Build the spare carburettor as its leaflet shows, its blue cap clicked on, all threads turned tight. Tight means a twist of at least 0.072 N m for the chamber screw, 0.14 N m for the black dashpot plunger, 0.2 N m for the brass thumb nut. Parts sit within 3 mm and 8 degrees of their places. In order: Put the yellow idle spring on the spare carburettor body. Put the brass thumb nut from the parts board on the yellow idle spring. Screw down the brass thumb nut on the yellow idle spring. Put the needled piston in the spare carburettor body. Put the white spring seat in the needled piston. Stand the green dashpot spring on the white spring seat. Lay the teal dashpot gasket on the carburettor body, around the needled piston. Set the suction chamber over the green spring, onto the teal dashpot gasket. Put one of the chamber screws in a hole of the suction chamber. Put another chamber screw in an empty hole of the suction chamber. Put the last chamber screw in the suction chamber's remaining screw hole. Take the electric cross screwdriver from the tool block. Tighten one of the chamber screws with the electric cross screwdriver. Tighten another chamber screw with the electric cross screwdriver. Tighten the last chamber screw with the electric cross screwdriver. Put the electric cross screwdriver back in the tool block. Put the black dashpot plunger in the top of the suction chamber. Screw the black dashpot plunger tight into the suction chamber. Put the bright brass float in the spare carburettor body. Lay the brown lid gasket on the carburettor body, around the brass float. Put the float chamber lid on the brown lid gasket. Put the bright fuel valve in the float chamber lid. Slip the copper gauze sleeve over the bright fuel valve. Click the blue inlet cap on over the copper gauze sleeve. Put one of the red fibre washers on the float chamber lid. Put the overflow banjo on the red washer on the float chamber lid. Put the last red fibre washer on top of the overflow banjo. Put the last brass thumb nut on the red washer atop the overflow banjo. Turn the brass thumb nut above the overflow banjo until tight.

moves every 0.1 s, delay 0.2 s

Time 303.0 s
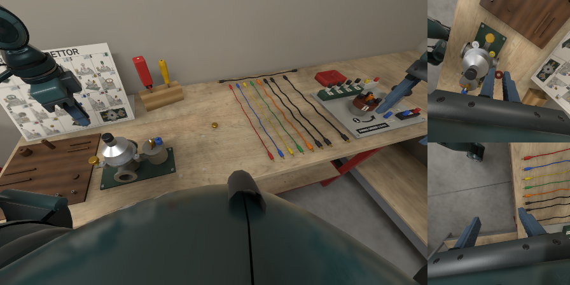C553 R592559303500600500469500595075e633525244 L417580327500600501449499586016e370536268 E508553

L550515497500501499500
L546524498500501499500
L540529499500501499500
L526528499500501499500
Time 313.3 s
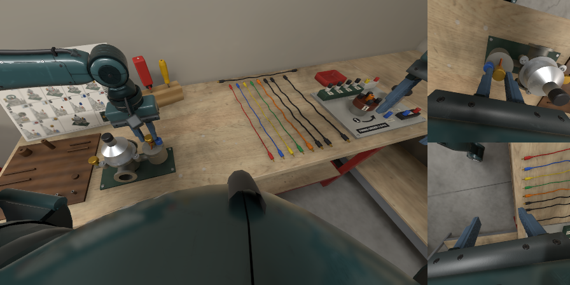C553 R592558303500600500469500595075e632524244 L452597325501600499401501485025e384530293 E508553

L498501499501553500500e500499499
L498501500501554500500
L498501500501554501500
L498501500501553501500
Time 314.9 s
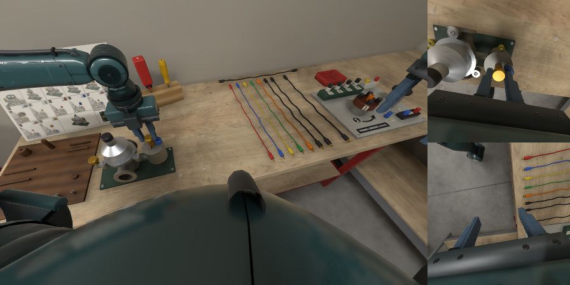C553 R592558303500600500469500595075e632524244 L452596324501600499599499511025e384530293 E508553

L498500500501553500500
L498500500500550500510
L499500500500531501507
L500500500501511500500
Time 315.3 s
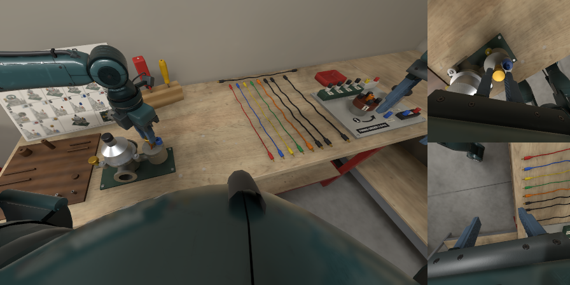C553 R592558303500600500469500595075e632524244 L452597324501600500578499437025e384531293 E508553

hold
L500500500500500500500
hold
hold
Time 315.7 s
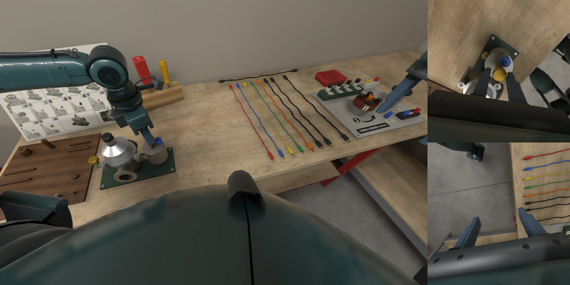C553 R592558303500600500469500595075e633524244 L452597324501600500557499418032e384531293 E508553

L500500500500477500500e502497501
L500500500499454500500
L500499500499446500500
L500500500499445500500e500498500
L500500500499445500500
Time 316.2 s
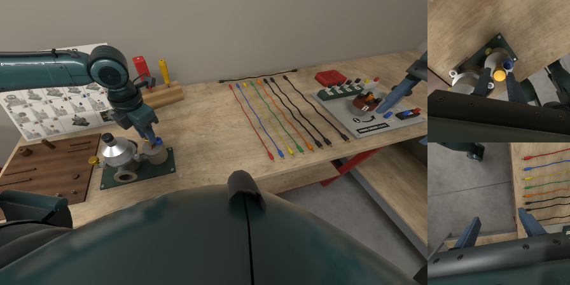C553 R592558303500600500469500595075e633524244 L452597324500600499586499450032e384531293 E508553

L501500500499445500500
L501500500499445500500
L500500500500445500500e501498500
L500500500499445500500
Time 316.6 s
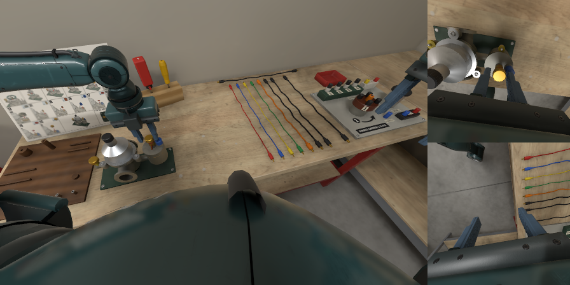C553 R592559303500600500469500595075e633525244 L452597324501600499596500530032e384531293 E508553

L500499500499445500500
L500500500499445500500
L500500500499445500500e502497501
L500500500499445500500
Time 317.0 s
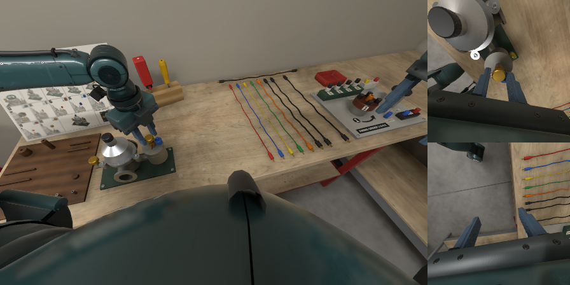C553 R592558303500600500469500595075e633525244 L452597324501600500543500590032e384530293 E508553

L500500500499445500500
L500500500499445500500
L500500500499445500500e502497501
L500500500499445500500
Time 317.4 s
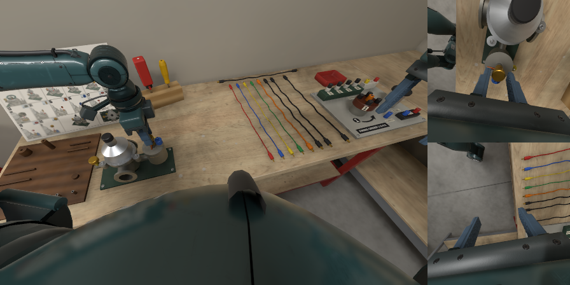C553 R592558303500600500469500595075e633524244 L452597324501600500462501592032e384530293 E508553

L500500500499445500500
L500500500499445500500
L500500500499445500500e500498500
L500500500499445500500
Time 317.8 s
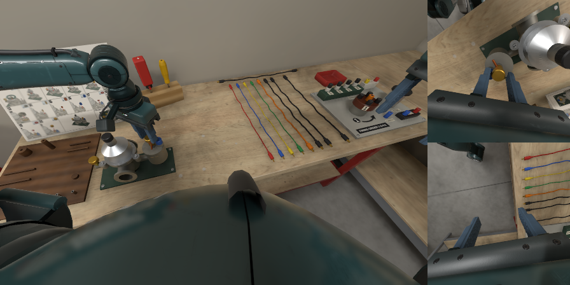C553 R592558303500600500469500595075e633524244 L452597324501600500406501535032e384530293 E508553

L501499500499445500500
L501500500499446500500
L500500500499445500500e502497501
L500500500499445500500
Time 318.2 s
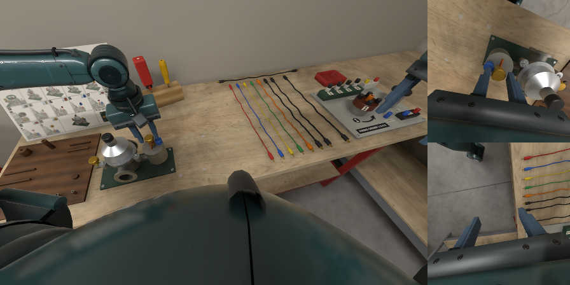C553 R592559303500600500469500595075e633524244 L452597324501600499411500454032e384530293 E508553

L500500500500445500500
L500500500499445500500
L500499500499449500500e502498501
L500500500500468500500
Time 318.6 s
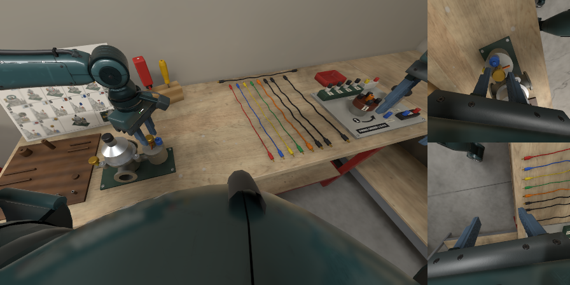C553 R592559303500600500469500595075e633525244 L452597324501600500474500404032e384529294 E508553

hold
hold
L500500500500500500468
hold
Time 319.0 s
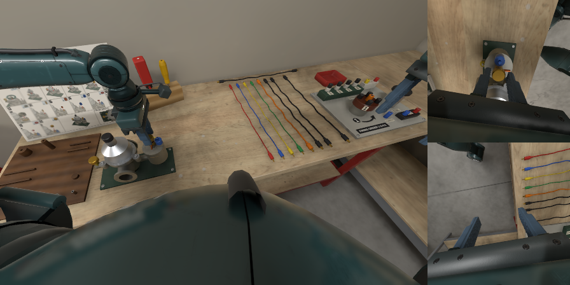C553 R592558303500600500469500595075e633525244 L452597324501600500512500401032e384529293 E508553

hold
hold
L500500500500504500500
L500500500500523500500
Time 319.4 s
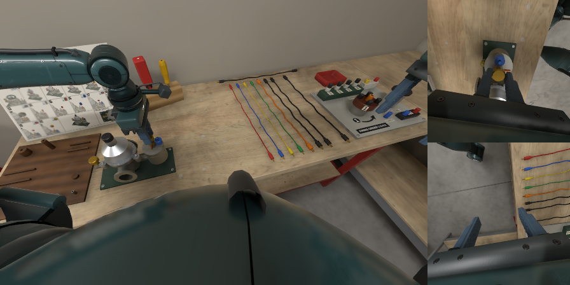C553 R592558303500600500469500595075e633525244 L452597324501600500512500401025e384529293 E508553

L500500500500543500500
L500500500501552500500e499499499
L500500500501553500500
L500500500501554500500
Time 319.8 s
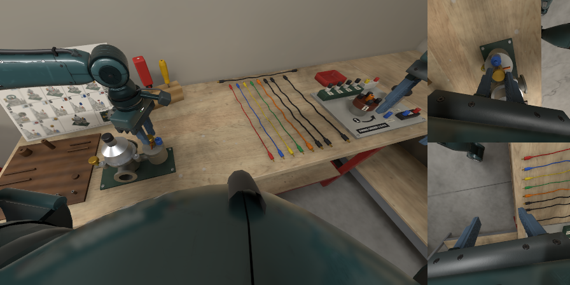C553 R592558303500600500469500595075e633524244 L452597324501600499469500405025e384529294 E508553

L500500501501554500500
L500500501501554500500e501499501
L500500501501554499500
L500500501501554499500
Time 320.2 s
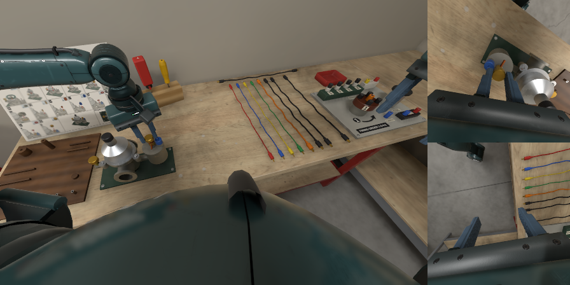C553 R592558303500600500469500595075e633524244 L452596324500600499410500456025e384530294 E508553

L500500501502554499500e500501499
L500500501502554499500
L500500501501554499500
L500500501501554500500e500499500
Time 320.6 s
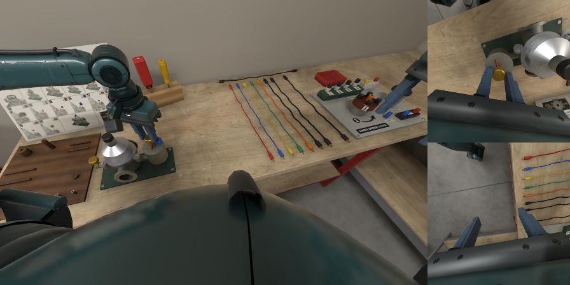C553 R592559303500600500469500595075e633524244 L452597324500600499407500536025e384530294 E508553

L501500501501554500500
L501500501501554500500
L501500501501554500500e499500500
L501500500502554499500
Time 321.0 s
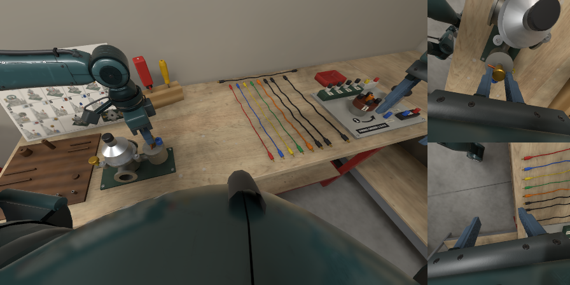C553 R592559303500600500469500595075e633525244 L452597324500600499462501592025e384530294 E508553

L501500500502554499500
L501500500501554500500e500498500
L500500500501554500500
L500500500501554500500
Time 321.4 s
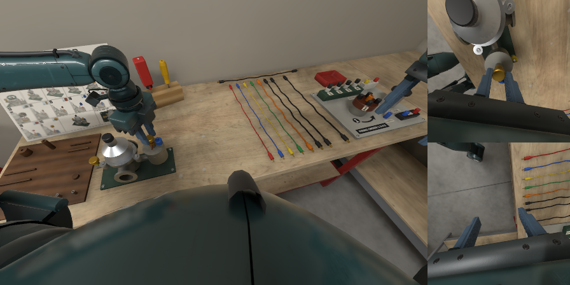C553 R592559303500600500469500595075e633525244 L452597324501600499541501591025e384531294 E508553

L500500500501554499500
L501500500501554499500e499498499
L500500500502554499500
L500500500501554499500
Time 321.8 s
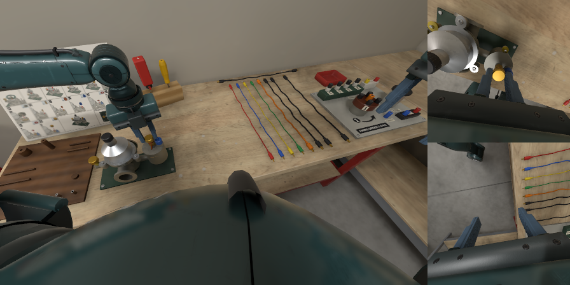C553 R592558303500600500469500595075e633524244 L452597324500600499594500533025e384531294 E508553

L500500500501554500500
L500500500501554500500e500500500
L500500500501550500510
L500500500500532500507
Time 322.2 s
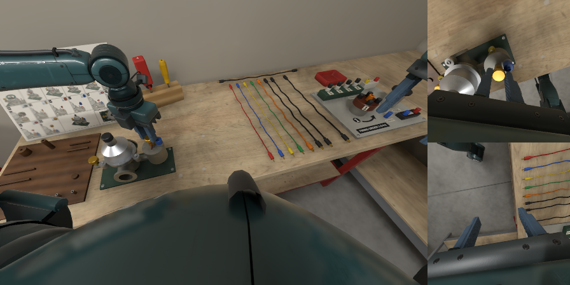C553 R592558303500600500469500595075e633524244 L452596324500600500589500454025e384531294 E508553

hold
hold
hold
hold
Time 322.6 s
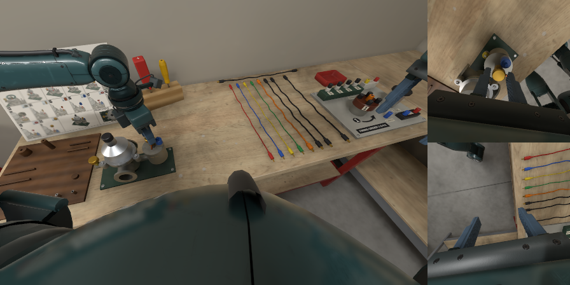C553 R592558303500600500469500595075e633524244 L452597324500600499565499424032e384531294 E508553

L500500500500478500500
L500500500500455500500e499498499
L500500500499446500500
L500499500499446500500
L500500500499446500500e500498500
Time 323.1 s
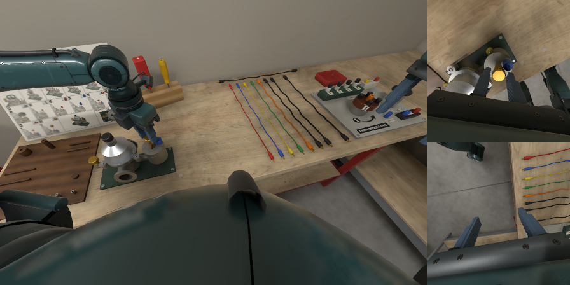C553 R592558303500600500469500595075e633524244 L452597324500600500591500459032e384530293 E508553

L500500500499446500500
L500500500500446500500
L500500500499446500500
L500500500499446500500e500499500
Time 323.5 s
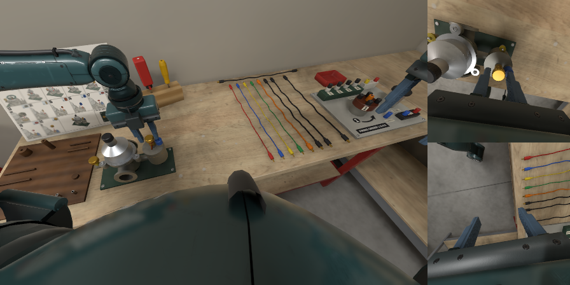C553 R592559303500600500469500595075e633524244 L452597325501600499593500538032e384530294 E508553

L500500500499447500500
L501500500499447500500
L500500500499446500500e502497501
L500500500499446500500
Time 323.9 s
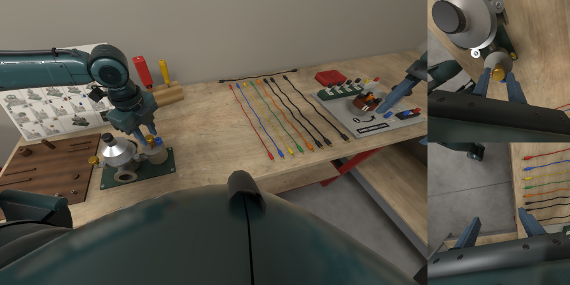C553 R592558303500600500469500595075e633525244 L452597324501600499537500593032e384530293 E508553

L500500500499446500500
L500500500499446500500
L500500500499446500500e502498501
L500500500499446500500
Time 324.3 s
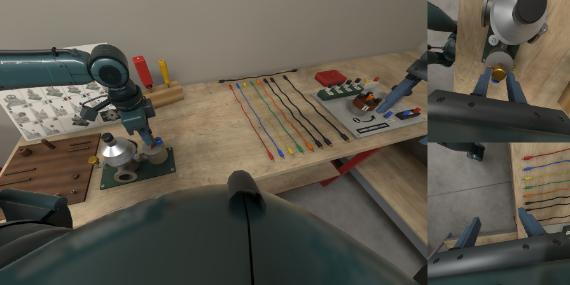C553 R592558303500600500469500595075e633524244 L452597324501600499457501591032e384530293 E508553

L500500500499446500500
L499500500499446500500
L500500500499446500500e502497501
L500500500499446500500
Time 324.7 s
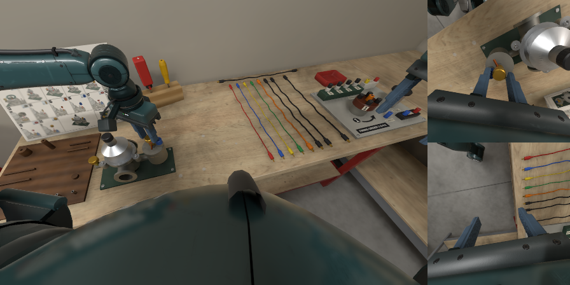C553 R592558303500600500469500595075e633524244 L452597324501600499405501531032e384530293 E508553

L500500500499446500500
L500500500499446500500
L500500500499446500500e502498501
L500500500499446500500
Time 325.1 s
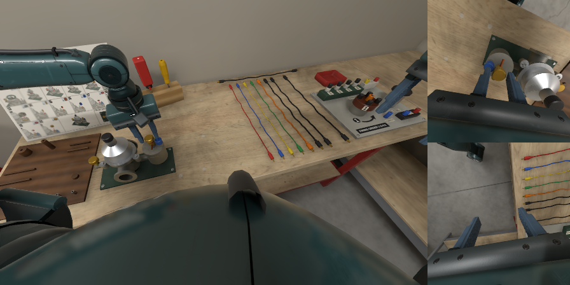C553 R592558303500600500469500595075e633524244 L452597324501600499412500452032e384529293 E508553

L500500500500447500500
L500500500499446500500
L500500500499450500500e502496501
L500500500499469500500
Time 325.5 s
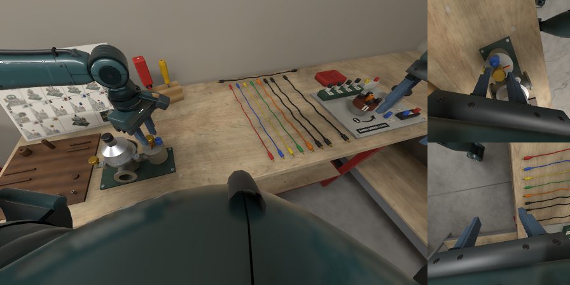C553 R592558303500600500469500595075e633524244 L452597324501600500474500404032e384529293 E508553

L500500500500489500500
L500500500
L500500500500500500468
hold
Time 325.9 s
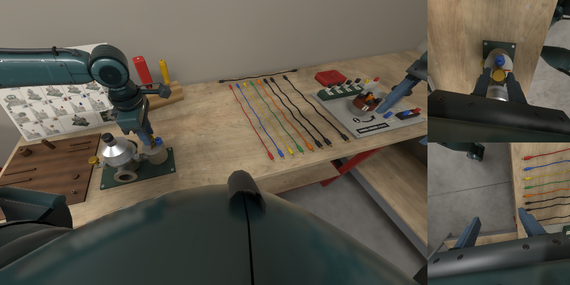C553 R592558303500600500469500595075e633524244 L452597325501600499512499401032e384528294 E508553

hold
hold
L500500500500504500500
L500500500501523500500
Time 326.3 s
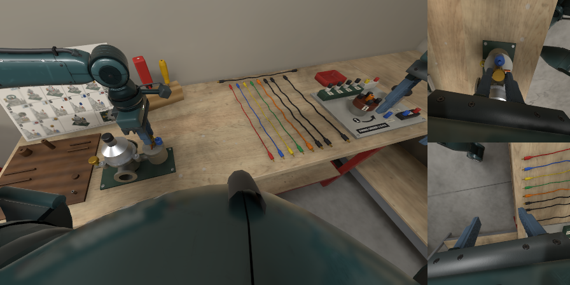C553 R592558303500600500469500595075e633524244 L452597324501600499512499401025e384528294 E508553

L500500500501543500500
L500500500501552500500
L500500501501553500500
L500500501502554500500e499498499
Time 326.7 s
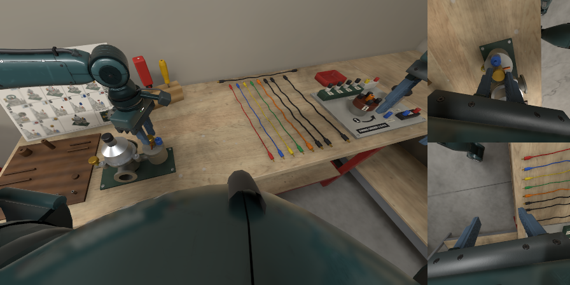C553 R592558303500600500469500595075e633524244 L452597324501600499469499405025e384529294 E508553

L500500501502554499500
L500500501501554500500
L500500501501554500500
L500500501501554499500e499499499
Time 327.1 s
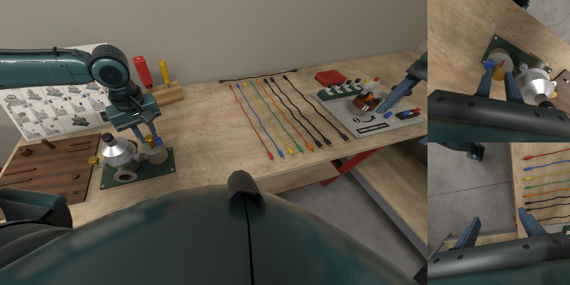C553 R592558303500600500469500595075e633524244 L452597324500600499410500457025e384529294 E508553

L500500501501554499500
L500500501501554499500
L500500501501554499500
L500500501501554499500e500498499
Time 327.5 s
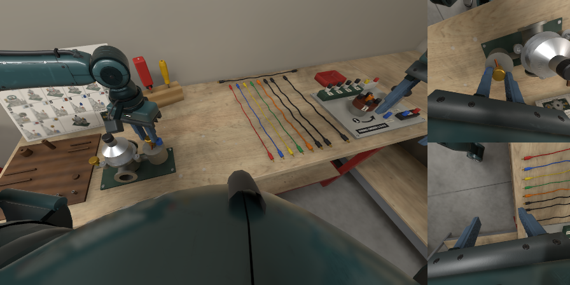C553 R592559303500600500469500595075e633525244 L452597324500600499407501536025e384530294 E508553

L501500501501554499500
L501500501501554500500
L501500501502554500500
L501500500502554499500e498499498
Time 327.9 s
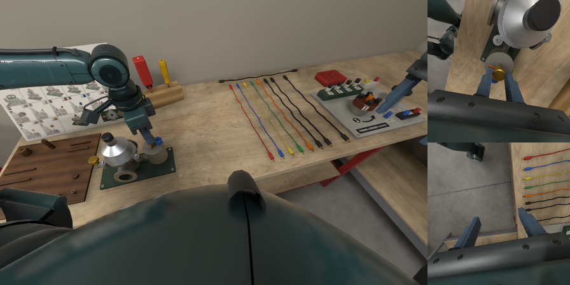C553 R592558303500600500469500595075e633524244 L452597324500600499462501593025e384529294 E508553

L501500500502554499500
L501500500501554500500
L501500500501554500500
L501500500501554500500e500498500
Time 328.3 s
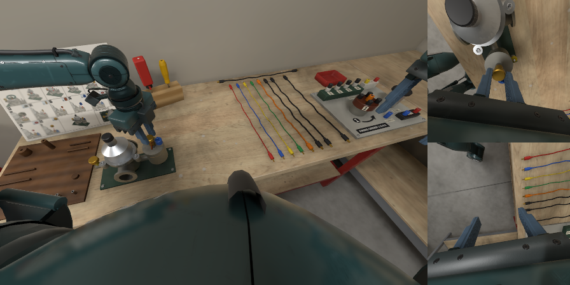C553 R592558303500600500469500595075e633524244 L452597324501600499541501591025e384530294 E508553

L501500500501554499500
L500500500501554499500
L500500500501554499500
L500500500501554499500e499501499
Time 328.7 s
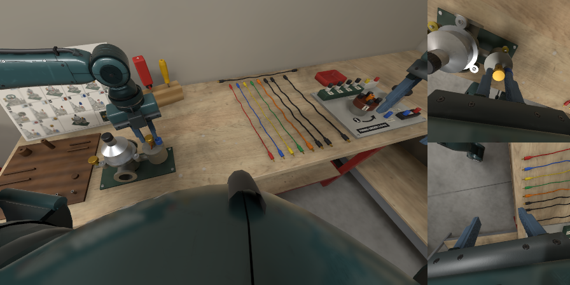C553 R592558303500600500469500595075e633524244 L452596324500600499594501533025e385529294 E508553

L500500500501554499500
L500500500501554499500
L500500500501550499510e499498498
L500500500500531499507
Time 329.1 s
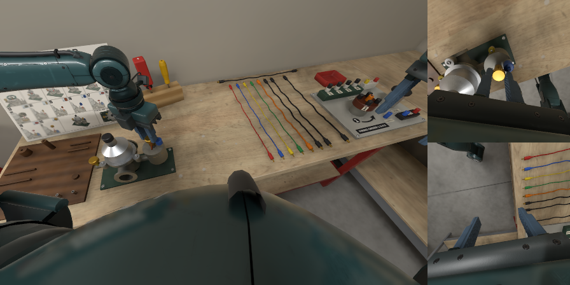C553 R592559303500600500469500595075e633525244 L452597325500600500589500454025e384531294 E508553

L500499500500512500500
L500500500500502500500
hold
hold
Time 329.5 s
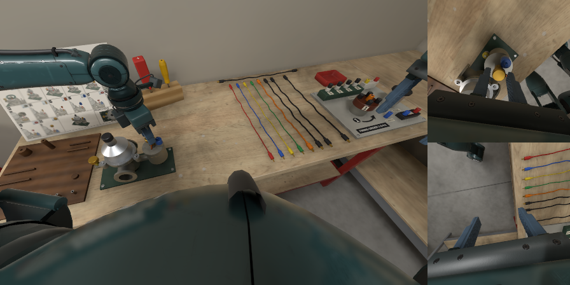C553 R592558303500600500469500595075e633524244 L452596325500600500565500424032e384530293 E508553

hold
L500500500500477500500
L500500500499455500500
L500500500499447500500
L500500500499446500500e500498500
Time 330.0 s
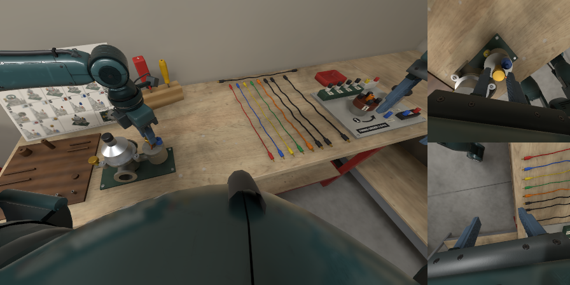C553 R592558303500600500469500595075e633524244 L452597325501600500581499441032e384530293 E508553

L500500500499446500500
L500500500499446500500
L500500500499446500500
L500500500499446500500e502497501
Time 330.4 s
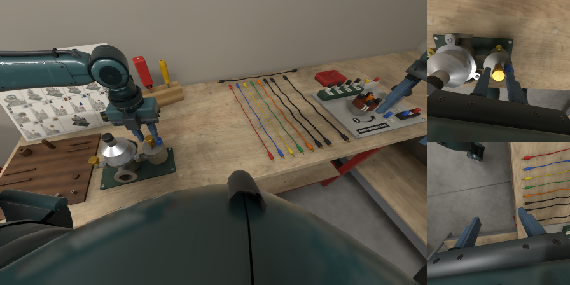C553 R592559303500600500469500595075e633525244 L452597325501600499598499518032e384530293 E508553

L500500500499446500500
L500499500499446500500
L500500500499446500500
L500500500499446501500e501497501
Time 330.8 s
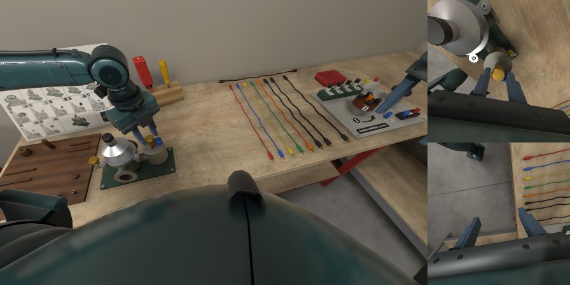C553 R592559303500600500469500595075e633525244 L452597325501600499554500584032e384530293 E508553

L500500500499446501500
L500500500499446500500
L500500500499446500500
L500500500499446500500e500498500
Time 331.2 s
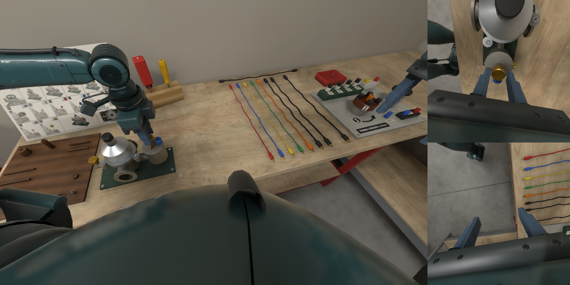C553 R592558303500600500469500595075e632524244 L452596325500600499476501597032e384529294 E508553

L500500500500446500500
L500500500500446500500
L500500500499446500500
L500500500499446500500e500497500
